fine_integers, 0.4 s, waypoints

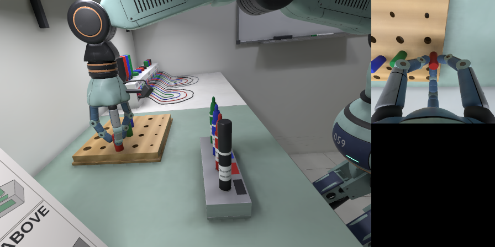R 679 92 64, 6 0 -100, 50 86 3, 18, tips 0 -16 147, 16 9 147, -14 9 147. Base. Camera 475 514 277, 6 -91 -41, -100 -3 -9
67860,9151,6366,8044,29719,255,1825,0,-1635,14669,1574,921,14682,-1442,858,14729,0,0,0

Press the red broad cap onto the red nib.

67854,9136,6708,8045,29719,256,99,0,-861,14299,563,345,14153,-304,185,14120,9,1,0
